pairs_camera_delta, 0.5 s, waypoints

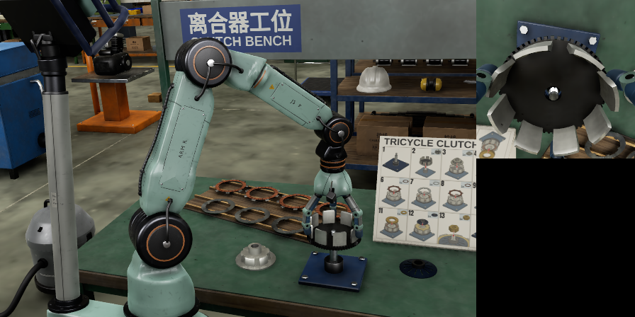R 235 165 1363, 6 94 34, -75 -19 64, 119, tips 0 -73 147, 56 34 146, -54 34 147. Base. Camera 772, -7 -94 -34

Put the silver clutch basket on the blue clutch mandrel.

position x=+2 y=+39 z=+14 rotation rx=+0.0 ry=+0.5 rz=+0.2 grip=-15 thumb thumb_x=+1 thumb_y=+13 thumb_z=+2 index index_x=-22 index_y=-11 index_z=+1 middle middle_x=+21 middle_y=-11 middle_z=+0 | base forward=+0 left=+0 turn_left=+0.0
